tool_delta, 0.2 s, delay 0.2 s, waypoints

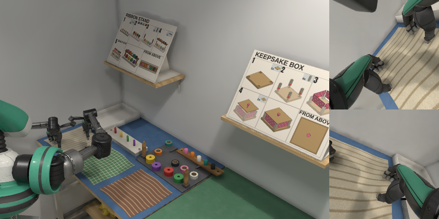R -452 1149 1829, -2 100 1, -34 -2 94, 52, tips 15 13 125, 21 80 125, 4 80 125, -12 81 122, -28 83 109. L -587 1148 1718, 0 100 1, 34 0 -94, 52, tips 15 -14 125, 21 -80 126, 4 -81 125, -12 -81 122, -27 -83 109. Base. Camera 1165, 0 47 88, 100 -1 0

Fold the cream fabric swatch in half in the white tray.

R500499504500500500501t501499500i500500500m500501500r500500500l500500500 L500500505500500500501t500500500m500501500r500500500 B500500501
